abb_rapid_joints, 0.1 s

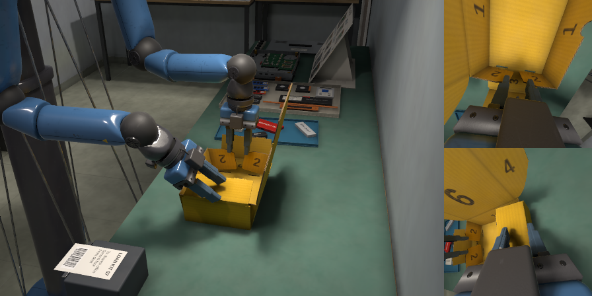R joints 0 -18 109 21 -51 1, 459 -151 105, 64 28 -72, 0 -93 -37, 40. L joints -19 8 90 1 -100 -71, 458 83 84, -3 0 -100, -100 0 3, 36. Torso joints 789. Base. Camera 696 -961 657, -23 85 -47, 97 25 -2
T_ROB_R: MoveAbsJ [-0.3,-18.4,109.3,21.1,-51.3,0.8], vmax, fine, tool0;
T_ROB_R: g_MoveTo 40.2;
T_ROB_L: MoveAbsJ [-18.9,8.3,89.8,0.8,-99.8,-71.2], vmax, fine, tool0;
T_ROB_L: g_MoveTo 36.3;
Set_torso [788.6];
Set_base [0.0,0.0,0.0];

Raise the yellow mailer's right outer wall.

T_ROB_R: MoveAbsJ [-0.3,-18.0,108.4,21.3,-51.5,0.8], vmax, fine, tool0;
T_ROB_R: g_MoveTo 40.4;
T_ROB_L: MoveAbsJ [-18.7,8.5,87.7,0.8,-98.1,-71.3], vmax, fine, tool0;
T_ROB_L: g_MoveTo 30.4;
